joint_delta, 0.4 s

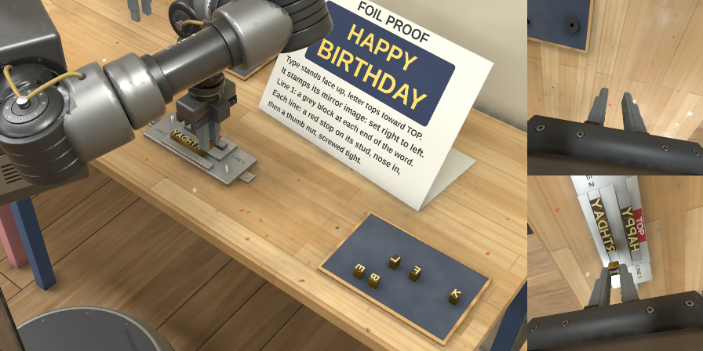R joints 102 0 -115 117 -63 0 -87, 388 -33 66, 0 -1 -100, 93 36 0, 15. L joints 114 55 -122 129 -73 3 -86, 403 362 119, 0 0 -100, -91 -41 0, 23. Torso joints 768. Base. Camera -10 -1035 1055, 32 63 -71, 89 -45 1

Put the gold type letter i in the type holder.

R497486502494502496479485 B500500500
